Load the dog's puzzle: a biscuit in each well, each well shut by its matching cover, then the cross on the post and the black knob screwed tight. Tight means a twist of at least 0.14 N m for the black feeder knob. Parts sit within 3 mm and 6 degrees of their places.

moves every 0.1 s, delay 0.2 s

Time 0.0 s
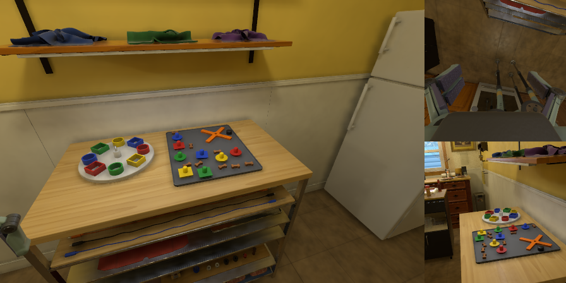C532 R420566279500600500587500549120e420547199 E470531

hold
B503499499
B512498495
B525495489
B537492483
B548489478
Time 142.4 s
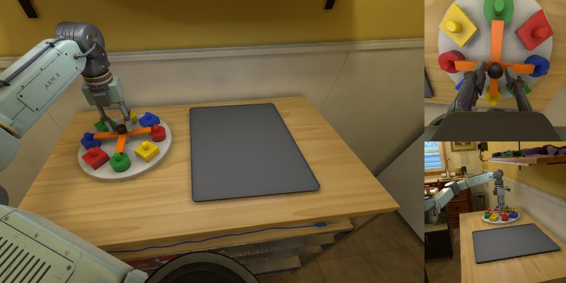C546 R428598363500600500406500466041e414556276 E493545

R500500500500439500500e502490496
R500500500500438500500e503487497
R500500500500438500500
R500500500500439500500e504487497
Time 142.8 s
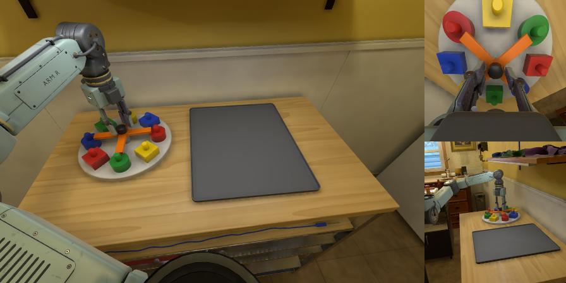C546 R427598363500600500464500407041e415552275 E493545

R500500500500439500500
R500500500500438500500e505485497
R500500500500438500500e502494498
R500500500500438500500
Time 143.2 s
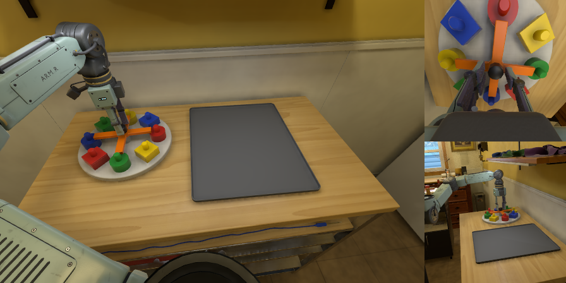C546 R428597363500600500538500407041e417548275 E493545

R500500500500438500500
R500499500500438500500e498504499
R500500500500438500500
R500501500500438500500
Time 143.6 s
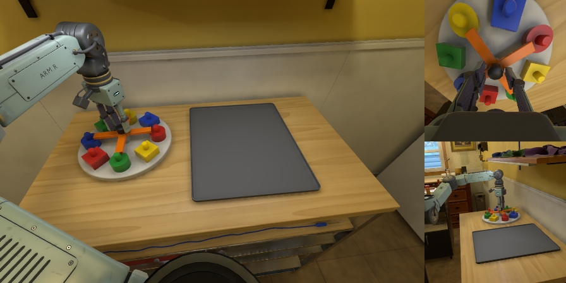C546 R428597363500600500598500480041e417546274 E493545

R500500500500437500500e500499499
R500499500500438500500
R500500500500438500500e500501500
R500500500500438500500
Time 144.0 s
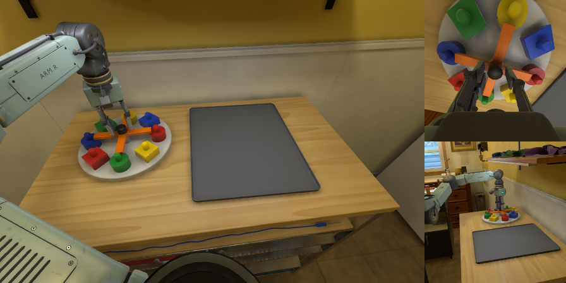C546 R428598363500600500578500562041e417546274 E493545

R500500500500438500500
R500500500500439500500e498504500
R500500500500439500500
R500501500500439500500
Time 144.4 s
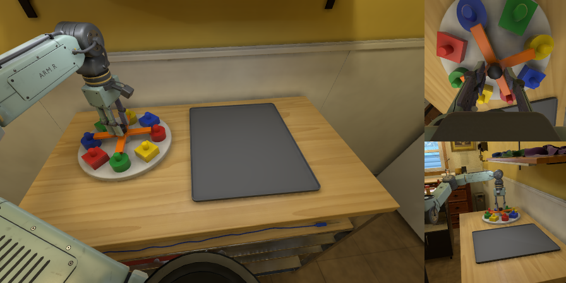C546 R427597363500600500502500600041e417546274 E493545

R500500500500441501500e505487498
R500500500500451500500
R500499500500463500480
R499500500500480500500
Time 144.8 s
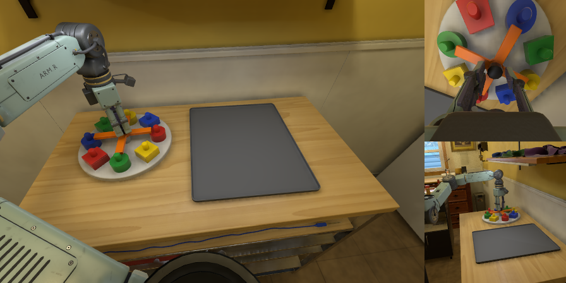C546 R428598363500600500427500568041e418543274 E493545

R500500500500494500500
hold
hold
R500500500500511500500e500500500
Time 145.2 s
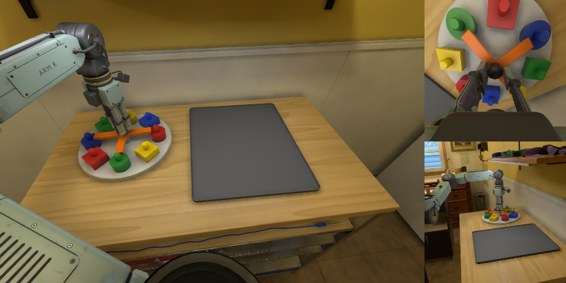C546 R427598363500600500412500548031e419542274 E493545

R500500500500524500500
R500500500500540500500
R500500500500551500500e496511501
R500500500500555500500
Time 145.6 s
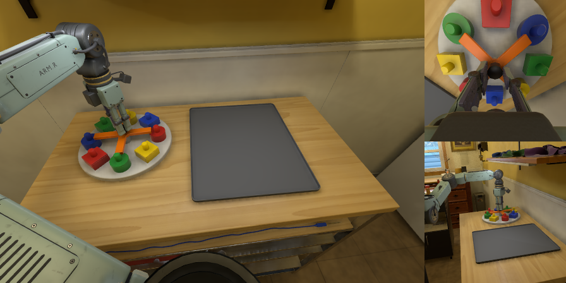C546 R428598363500600500426500567030e418545274 E493545

R500500500500556500500e496511502
R500500500500557500500
R500500500500557500500e496512501
R500500500500558500500
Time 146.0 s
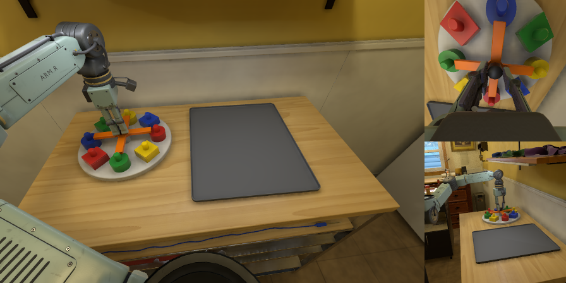C546 R428598363500600500493500600030e416549274 E493545

R500500500500558500500e498509503
R500500500500558500500
R499500500500557500500e498509502
R499500500500557500500
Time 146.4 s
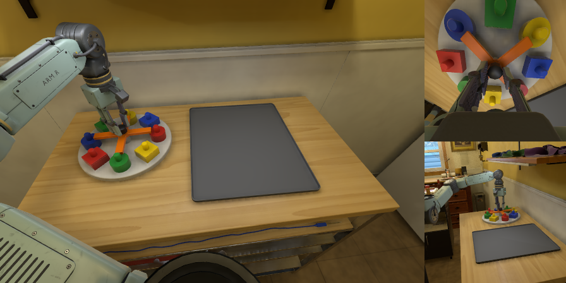C546 R428598363500600500568500573030e415554275 E493545

R499500501500557500500e499507504
R500500501500557500500
R500500501500557500500e500500499
R500500501500556500500e501494498
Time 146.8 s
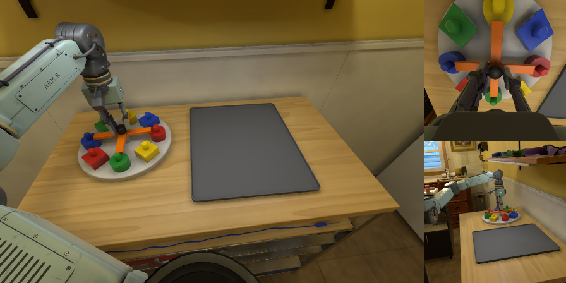C546 R428598363500600500600500501030e414558276 E493545

R500500501500557500500e501496499
R500500501500557500500
R500500501500557500500e500503503
R500500501500558500500e501494499
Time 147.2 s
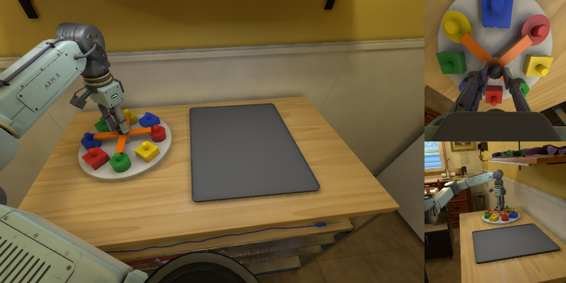C546 R428598363500600500571500429030e414557276 E493545

R500500501500557500500e501495499
R500500501500557500500
R500500501500556500500e499507503
R500500501500558500500e501495500
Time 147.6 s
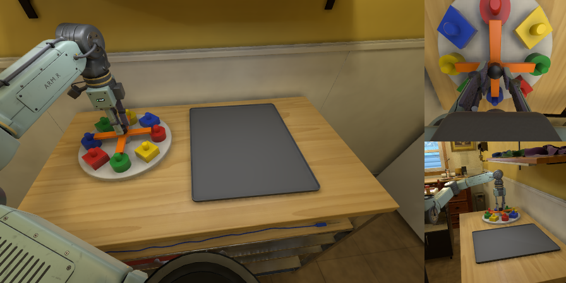C546 R427598363500600500498500400030e414557276 E493545

R500500501500558500500e502491499
R500500501500556500500
R501500501500556500500e499507502
R501500501500546500500
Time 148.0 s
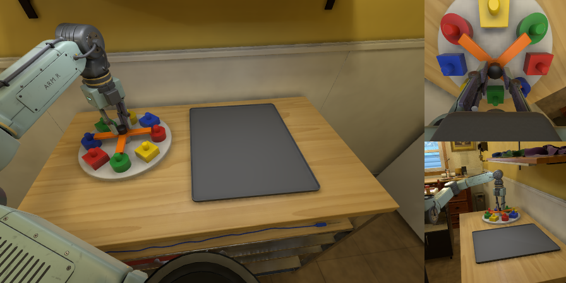C546 R427598363500600500426500433030e414557276 E493545

R501500500500533500511
R500500500500519500500
R500500500500507500500
R500500500500489500500e501495500
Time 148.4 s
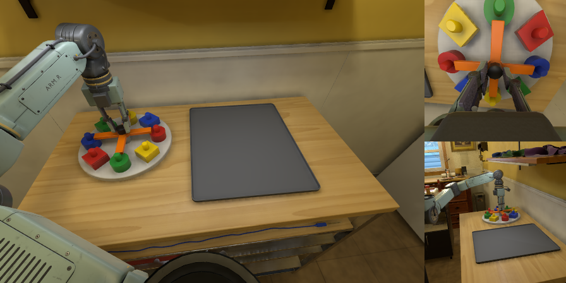C546 R427598363500600500402500481030e414559277 E493545

R500500500500473500500
R500500500500457500500e501493498
R500500500500445500500e502490498
R500500500500439500500
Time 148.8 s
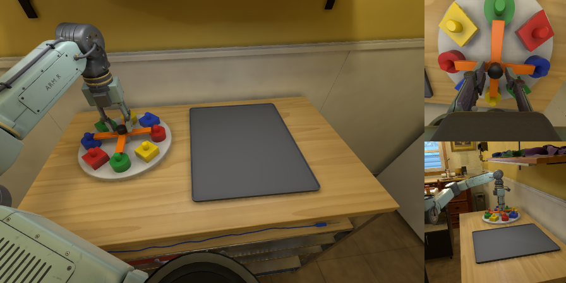C546 R427598363500600500407500464041e414558276 E493545

R500500500500438500500e502490498
R500500500500437500500
R500500500500437500500e503487498
R500500500500437500500
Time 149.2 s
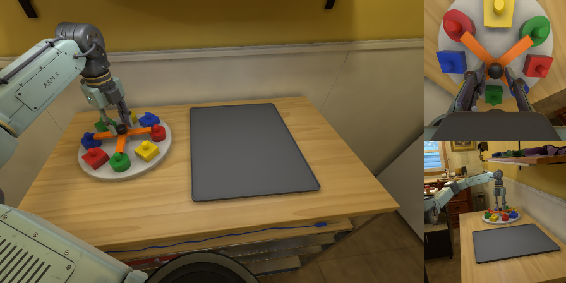C546 R428598363500600500466500406041e415554275 E493545

R500500499500438500500e504486497
R500500500500438500500
R500500500500440500500e505485498
R500500500500450500500
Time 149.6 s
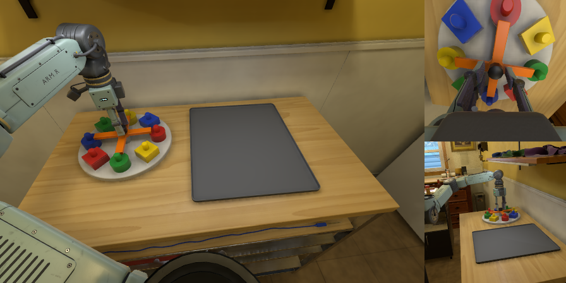C546 R428598363500600500542500409041e416550275 E493545

R500499500500464500480
R500500500500480500500
R500500500500493500500
hold
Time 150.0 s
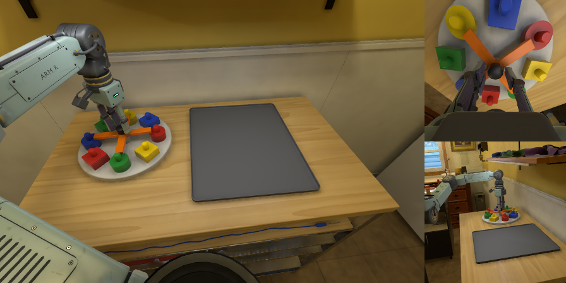C546 R428598363500600500593500463037e418545274 E493545

hold
R500500500500510500500
R500500500500521500500e499503500
R500500500500534500500
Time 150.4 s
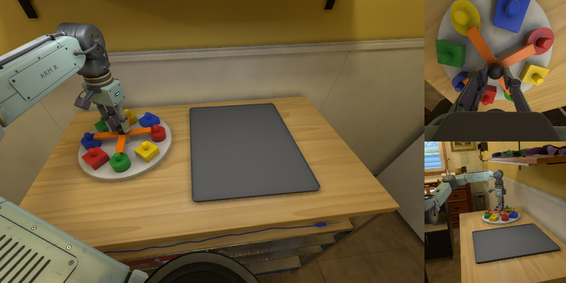C546 R428598363500600500593500464030e417546274 E493545

R500500500500543500500e497508500
R500500500500547499500
R499500500500547499500e497509501
R499500500500547500500
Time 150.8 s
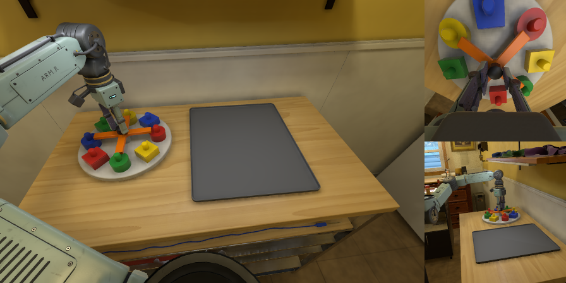C546 R428598363500600500564500423030e416549275 E493545

R500500500500548500500e498508503
R500500501500548500500
R500500501500547500500e498508502
R499500501500543500500
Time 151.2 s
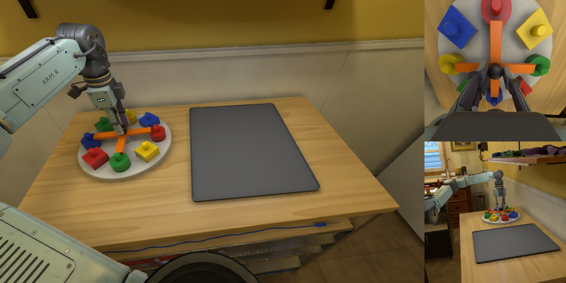C546 R428598363500600500502500400030e415553275 E493545

R500500501500536500500
R500500501500528500500e500503502
R500500501500521500500
R500500501500516500500
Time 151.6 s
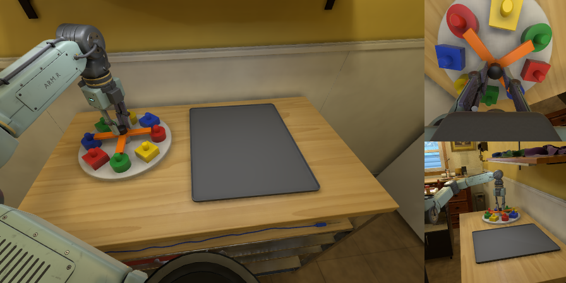C546 R428598363500600500448500415030e414556276 E493545

R500500501500513500500
R500500501500510500500
R500500501500506500500
R500500501500504500500
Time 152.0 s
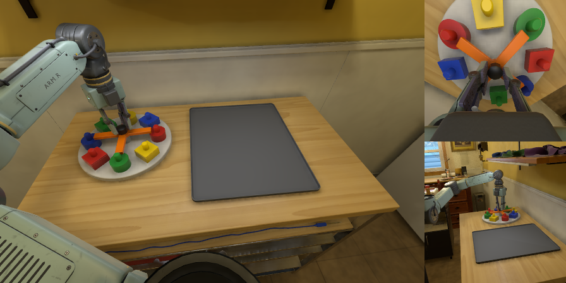C546 R428598363500600500430500428030e414557276 E493545

R500500501500504500500
R500500501500504500500
R500500501500503500500
hold
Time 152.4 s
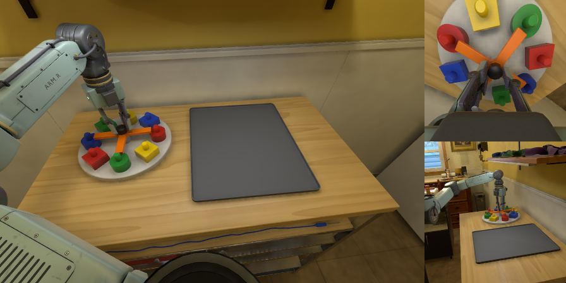C546 R428598363500600500426500432030e414557276 E493545

hold
R500499501500501500516
R501498500
R505495495
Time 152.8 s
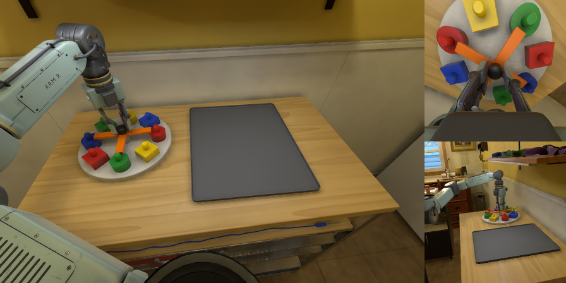C546 R428598363500600500425500434030e414557276 E493545

R511493487500500500540e498493489
R518487473500500500540e496490478
R522484461500500500540e494490469
R520484453e493493462
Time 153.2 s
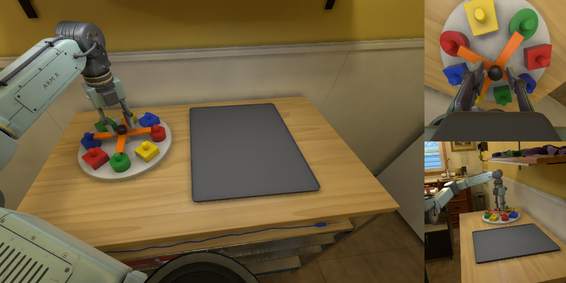C546 R431596360500600500424500434054e413555272 E493545

R514488448e493496457
R504493446e495496451
R496496446e500489445
R490489453e504486450
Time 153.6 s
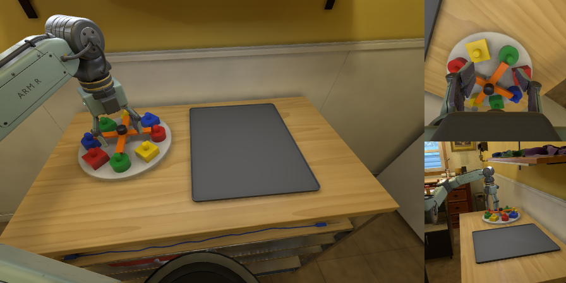C546 R437590340499600501424500435090e410552254 E493545

R488481462e505490461
R491478477e505492479
R495481489e504492492
R498487497
